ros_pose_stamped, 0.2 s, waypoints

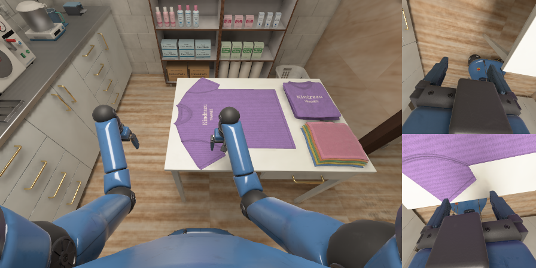R 520 -107 914, 0 0 -100, 0 -100 0, 94. L 525 360 922, 0 0 -100, 0 -100 0, 94. Base. Head 0 55. Camera 103 1 1621, 57 0 -82, 0 -100 0
right_pose: {position: {x: 0.5204, y: -0.1068, z: 0.9141}, orientation: {x: 1.000, y: 0.000, z: 0.000, w: 0.001}}
right_gripper: {position: 0.0940}
left_pose: {position: {x: 0.5248, y: 0.3597, z: 0.9220}, orientation: {x: 1.000, y: 0.000, z: 0.001, w: 0.000}}
left_gripper: {position: 0.0940}
base: {forward: 0.0000, left: 0.0000, turn_left: 0.000}
head: {pan: -0.002, tilt: 0.960}

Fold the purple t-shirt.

right_pose: {position: {x: 0.5205, y: -0.1076, z: 0.9141}, orientation: {x: 1.000, y: 0.000, z: 0.000, w: 0.000}}
left_pose: {position: {x: 0.5246, y: 0.3591, z: 0.9226}, orientation: {x: 1.000, y: 0.000, z: 0.001, w: 0.000}}
base: {forward: 0.0001, left: -0.0569, turn_left: 0.001}
head: {pan: -0.012, tilt: 0.958}
